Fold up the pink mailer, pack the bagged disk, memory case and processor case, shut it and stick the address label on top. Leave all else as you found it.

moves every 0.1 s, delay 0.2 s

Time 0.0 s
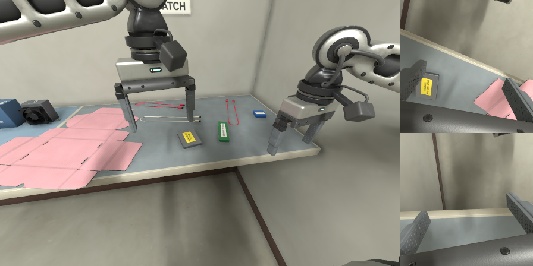C536 R557560319500600500407500463110e617525284 L479541315500600500407500463110e424503272 E479536

hold
E510505
E534516
E562528
E578535
E572532
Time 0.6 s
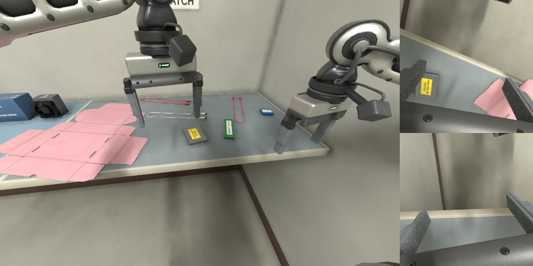C538 R563559315500600500405500470110e620524276 L486541317500600500405500470110e427502278 E483537

hold
hold
hold
hold
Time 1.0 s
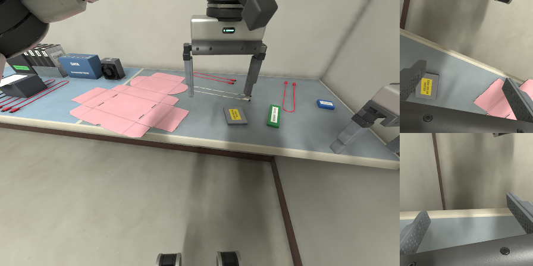C545 R585557296500600500400500497110e629522243 L510538319500600500400500497110e444500297 E499544

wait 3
R500499500 L500499500
R500495500e500495500 L500495500e500495500
R500488500e500488500 L500488500e500488500
R500481500e500481500 L500481500e500481500
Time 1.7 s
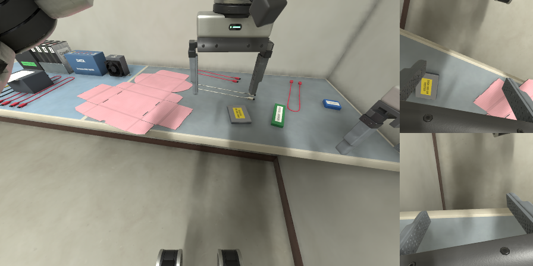C545 R586556295500600500400500498110e629521241 L512537319500600500400500498110e445499298 E500545

R500476500e500477500 L500476500e501478500
R500473500e500476501 L500473500e501476499
R500476500e500478501 L500476500e501477499
R500480500e500479500 L500479500e500479500
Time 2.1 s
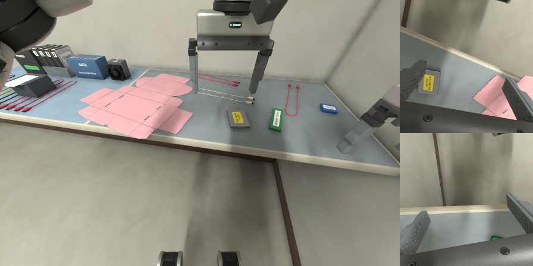C545 R586555295500600500400500498110e629520241 L512536319500600500400500498110e445498298 E500545

R500479500e500479500 L500479500e500479500
R500479500e500479500 L500479500e500479500
R500479500e500479500 L500480500e500479500
R500480500e500479500 L500480500e500480500
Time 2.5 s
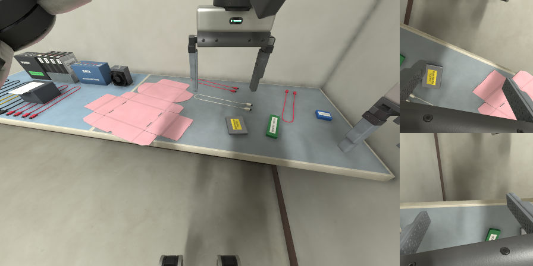C545 R585555295500600500400500498110e629521241 L512536319500600500400500498110e445499298 E500545

R500481500e500481500 L500481500e500481500
R500482500e500482500 L500482500e500481500
R500484500e500482499 L500484500e499482501
R500489500e501485499 L500489500e498485502
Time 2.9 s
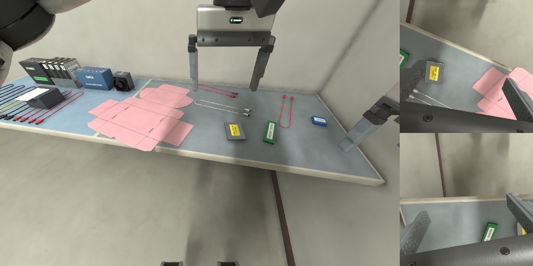C545 R585554295500600500400500498110e629520241 L512536319500600500400500498110e445499298 E500545

hold
hold
hold
hold
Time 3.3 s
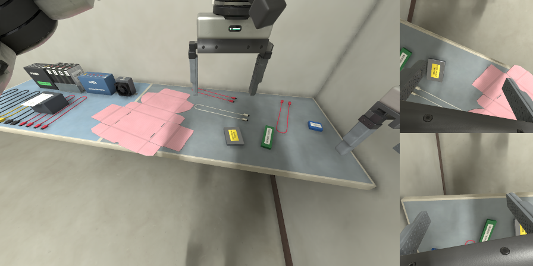C545 R585557295500600500400500498110e629522241 L512538319500600500400500498110e445500299 E500545

hold
B500500502
B500500509
B500500522
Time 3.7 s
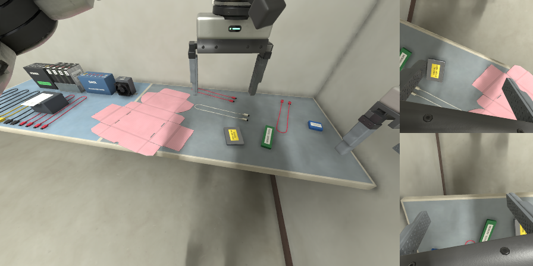C545 R585557295500600500400500498110e629522241 L512538319500600500400500498110e445500298 E500545

B500500536
R499499501 B500500548
L499500500 B500500559
L499500500 B500500567
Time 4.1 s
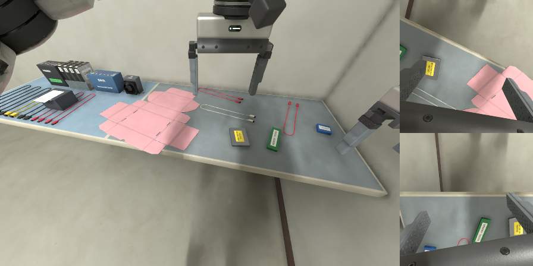C545 R585557295500600500400500498110e629522241 L512538319500600500400500498110e444500298 E500545

R499500500 B500500573
L499500500 B500500576
B500500576
R500500500 B500500573
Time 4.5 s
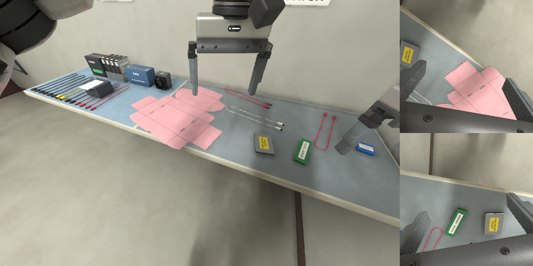C545 R585557295500600500400500498110e629521241 L511538319500600500400500498110e444500298 E500545

B500500568
B500500560
B500500550
B500500538
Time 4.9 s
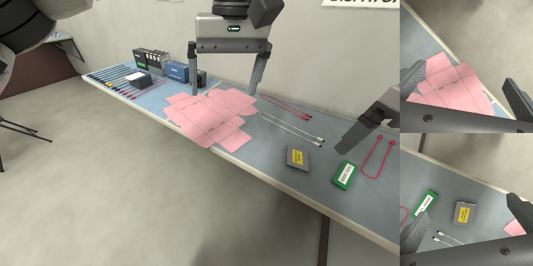C545 R585557295500600500400500498110e629521244 L511538319500600500400500498110e443500297 E500545

R501500499 B500500525
L501499500 B500500511
R501500499 L502499500
hold
